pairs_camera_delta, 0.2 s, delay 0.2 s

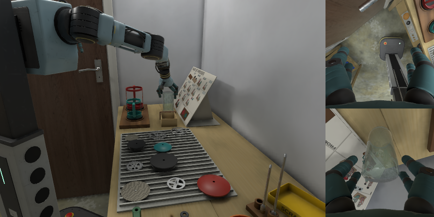R 35 -88 1298, 15 74 65, -94 -10 32, 82, tips 19 -49 131, 19 49 131, -19 50 131, -19 -49 131. L -521 -329 1164, 1 95 31, 91 12 -40, 112, tips 19 66 131, 19 -66 131, -19 -66 131, -19 66 131. Base. Camera 1201, -1 -95 -32

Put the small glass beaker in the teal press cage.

R: position x=+0 y=+2 z=+1 rotation rx=+0.1 ry=+0.1 rz=+0.0 grip=-2 thumb thumb_x=+0 thumb_y=+2 thumb_z=+0 index index_x=+0 index_y=-2 index_z=+0 middle middle_x=+0 middle_y=-2 middle_z=+0 ring ring_x=+0 ring_y=+2 ring_z=+0 | L: position x=+0 y=+0 z=+0 | base forward=+0 left=+0 turn_left=+0.0
